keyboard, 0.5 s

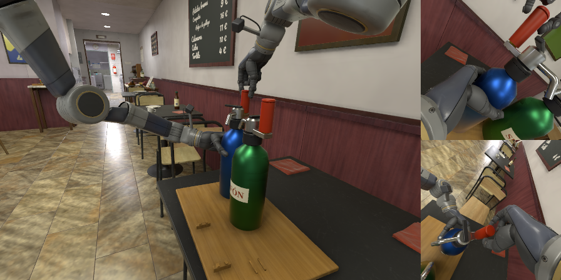R 116 59 661, 0 100 0, -33 1 94, 21, tips 15 22 124, 15 72 126, 6 44 74, -10 40 65, -22 38 59. L 92 235 613, 62 21 -76, -78 0 -63, 86, tips 14 7 123, 21 -95 126, 4 -94 127, -13 -94 123, -28 -93 108. Base. Camera 409, 1 32 95, 100 -2 0

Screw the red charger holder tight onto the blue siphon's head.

R> a1 r1 q14 x1 L> w1 x15
